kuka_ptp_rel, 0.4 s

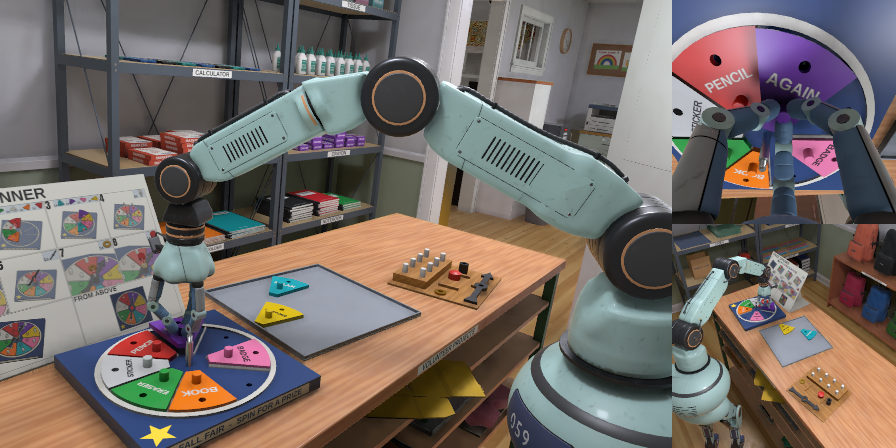R joints 25 54 64 3 57 150, 576 -280 64, 0 0 -100, -100 -6 0, 9, tips 0 -13 146, 10 6 146, -11 6 146. Torso joints 306. Base. Camera 570 582 502, -26 -93 -27, -97 24 10

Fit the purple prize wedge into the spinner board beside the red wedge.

PTP_REL {A1 -0.35, A2 0.28, A3 1.50, A4 -1.37, A5 -2.43, A6 1.09}
GRIP(0.0)
